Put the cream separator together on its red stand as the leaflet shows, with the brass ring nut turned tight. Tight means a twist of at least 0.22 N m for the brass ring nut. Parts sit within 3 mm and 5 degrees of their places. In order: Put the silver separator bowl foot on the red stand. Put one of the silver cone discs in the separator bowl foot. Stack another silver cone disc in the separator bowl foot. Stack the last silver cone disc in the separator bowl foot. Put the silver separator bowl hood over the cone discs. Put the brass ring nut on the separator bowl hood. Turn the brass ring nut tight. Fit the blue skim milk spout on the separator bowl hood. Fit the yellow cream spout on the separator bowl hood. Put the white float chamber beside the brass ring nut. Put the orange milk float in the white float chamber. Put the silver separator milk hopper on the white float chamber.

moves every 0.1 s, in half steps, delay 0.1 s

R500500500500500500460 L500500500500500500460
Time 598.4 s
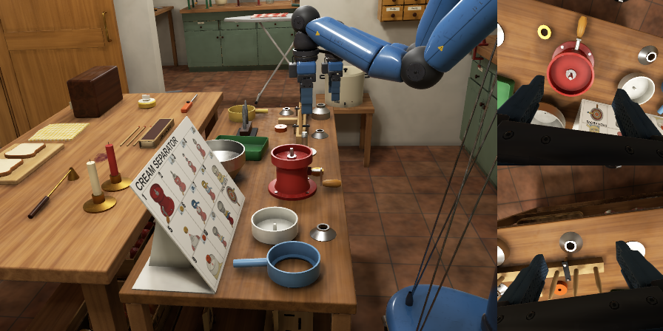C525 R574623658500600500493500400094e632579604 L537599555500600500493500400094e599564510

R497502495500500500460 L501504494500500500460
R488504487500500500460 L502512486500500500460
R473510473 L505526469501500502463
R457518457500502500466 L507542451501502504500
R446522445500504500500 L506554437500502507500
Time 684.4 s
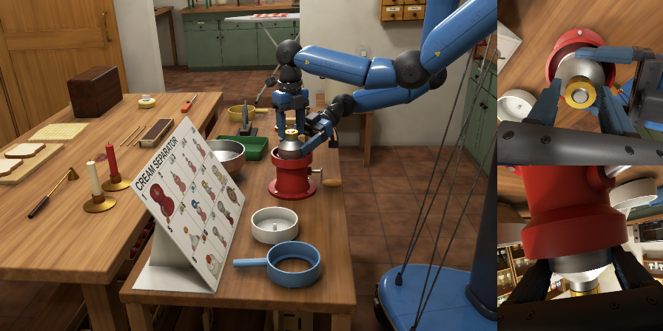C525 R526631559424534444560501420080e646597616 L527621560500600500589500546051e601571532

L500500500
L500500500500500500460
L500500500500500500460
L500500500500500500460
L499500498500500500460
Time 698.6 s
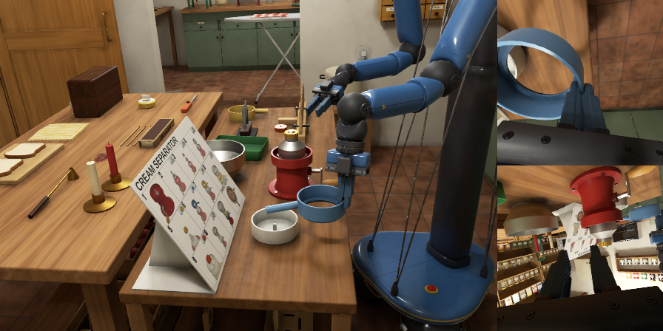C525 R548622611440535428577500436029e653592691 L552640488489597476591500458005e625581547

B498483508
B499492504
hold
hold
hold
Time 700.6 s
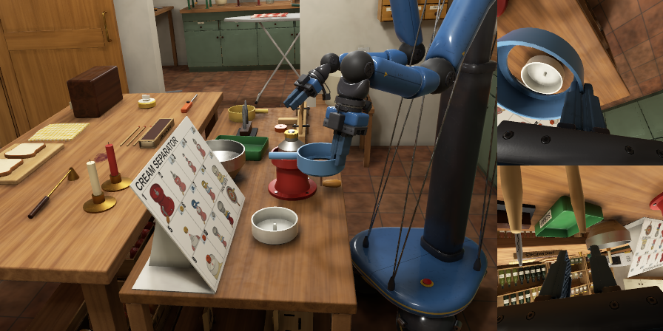C525 R531629654428557460548499412029e652593687 L549617501479597484559499419005e624581554

R469514581508532484500 L477472536500536500500
R471514580507532483500 L477476536502536499500
R471514580506532481500 L475480537502536499500
R472514579503532480500 L475482537500536500500
R472514579503532480500 L473482539500536500500
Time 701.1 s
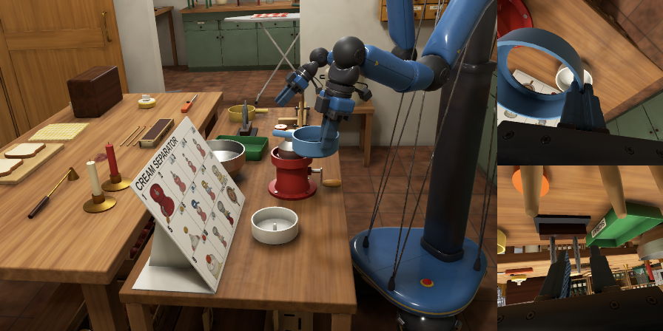C525 R522633676431571486520500402029e643595684 L542610511476597493527500404005e620579555

R472512579503532480500 L475484540500536500500
R474512577502532482500 L475488540501536502500
R476514576500532483500 L475490540501536502500
R475514575499532481500 L475490540502536499500
R475512575498530480500 L475492540502536499500
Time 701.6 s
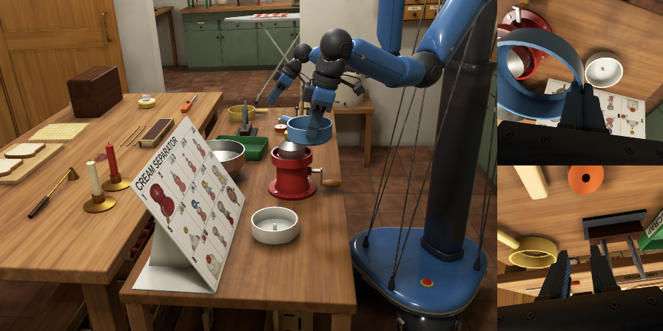C525 R515637698444582506489500401029e627597684 L535607522474597502492500400005e616577557

R475512575496530481500 L473492541501536502500
R476512573496532483500 L474494543501536502500
R476512573494532482500 L476494542500536500500
R476512573494530482500 L474494543500534500500
R474512577493530483500 L471498545500532500500
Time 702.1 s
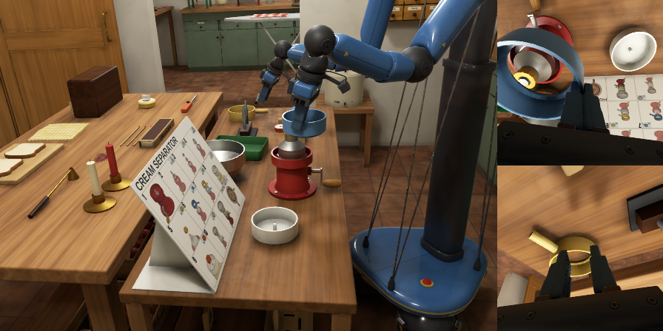C525 R508641719463592516460500408029e607594689 L527605533477597511457500410005e610573558

R474512580491530484500 L468498548500528500500
R471512580492524489500 L475498540502516499500
R471512577495516493500 L482498530502506499500
R477506558498510497500 L492498516
R487502534
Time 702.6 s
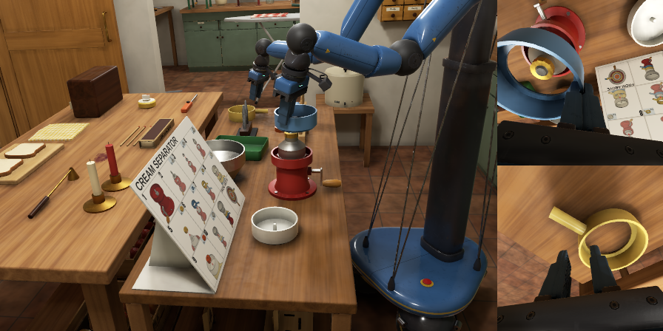C525 R500645741479596517439501421029e586586700 L520605545480597515440500420005e604569562

R496500515 L503498498501500502500
hold
hold
hold
hold
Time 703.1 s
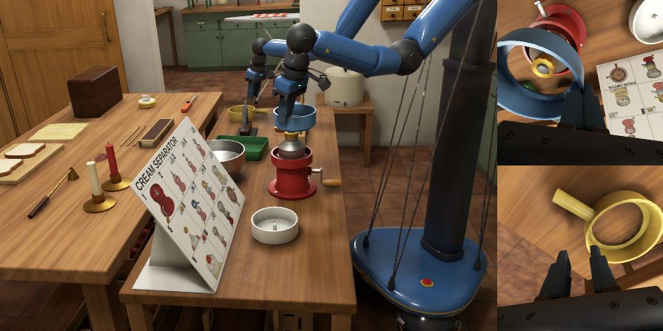C525 R498645745480597517438501422029e583583703 L520605545479597516439500420005e604569562

hold
R501500502 L500500503
R500498503
L501498502
hold
